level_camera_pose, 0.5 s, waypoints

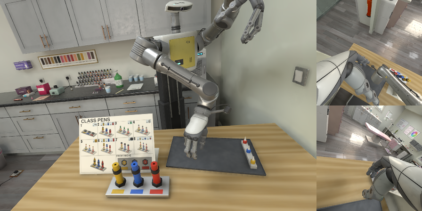R 106 446 513, -1 100 0, -70 -1 -71, 47, tips 13 19 134, 25 82 136, 7 82 135, -11 44 71. L 250 6 603, -67 73 13, -52 -59 62, 104, tips 9 10 133, 25 -112 135, 6 -113 135, -11 -113 131. Base. Camera 593, -5 40 91, 99 12 0
R527611378499600500430499429047t500500500i500500500m500500500r500500500 L563502401433573513448441562104t500500500i500500500m500500500r500500500 B500500500

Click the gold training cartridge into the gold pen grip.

R575620385500600500454500411047t500499500i500501500r500500499
